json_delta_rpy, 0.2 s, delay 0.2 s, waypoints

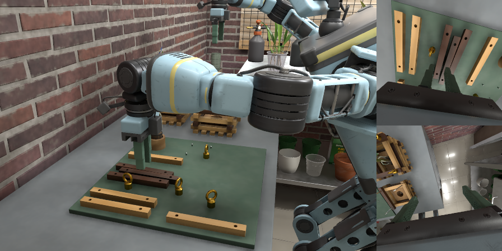R 534 -284 286, 0 0 -100, 0 -100 0, 110. L 553 450 77, 0 0 -100, 2 -100 0, 26. Base. Camera 253 1066 433, 27 -89 -36, -96 -29 0

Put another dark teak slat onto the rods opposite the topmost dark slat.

{"right": {"position": {"x": -0.2, "y": -0.1, "z": 0.2}}, "left": {"position": {"x": 0.0, "y": 0.0, "z": -30.0}, "rotation": {"roll": -0.1, "pitch": -0.4, "yaw": 0.0}}, "base": {"forward": 0.1, "left": -0.1, "turn_left": 0.0}}
